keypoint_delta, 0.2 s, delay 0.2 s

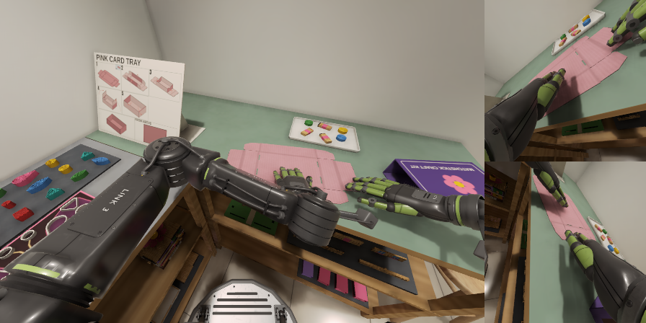R 367 416 210, -8 99 12, -59 -14 79, 25, tips 55 104 74, 27 144 97, 1 144 112, -17 145 98, -40 123 85. L 145 419 254, 3 98 18, -14 18 -97, 25, tips 55 -104 74, 26 -144 97, 6 -145 110, -18 -144 98, -40 -121 88. Base. Head 0 45. Camera 1203, 0 71 71, 100 0 0

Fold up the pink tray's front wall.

R480465516510499495499500498t500500500i500499501m503506495r500500500l500500500 L479457513498501488501502497t500501501i500500500m498492493r500500500l499498497 B500500500
